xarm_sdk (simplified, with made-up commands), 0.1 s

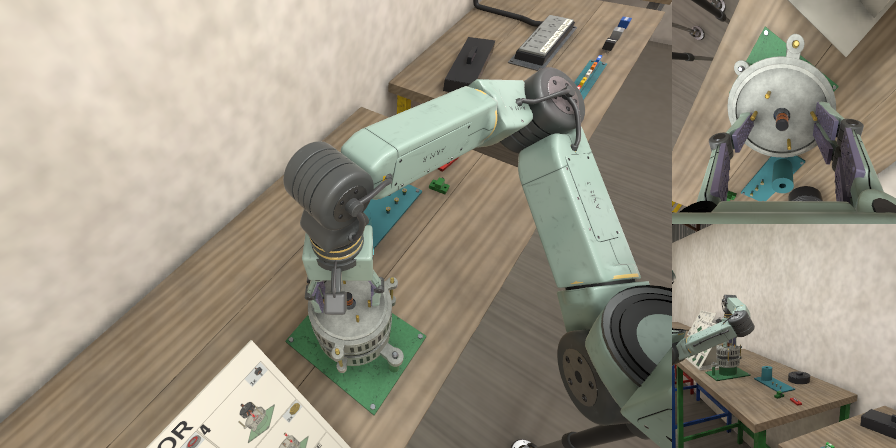R 533 198 184, 0 0 -100, 66 75 0, 72. Base. Camera 311 326 700, 53 -31 -79, -61 -79 -10
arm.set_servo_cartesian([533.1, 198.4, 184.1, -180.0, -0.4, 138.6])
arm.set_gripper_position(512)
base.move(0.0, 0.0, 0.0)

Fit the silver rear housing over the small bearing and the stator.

arm.set_servo_cartesian([533.1, 198.4, 182.1, -180.0, -0.3, 138.6])
arm.set_gripper_position(598)
base.move(0.0, -0.2, 0.0)
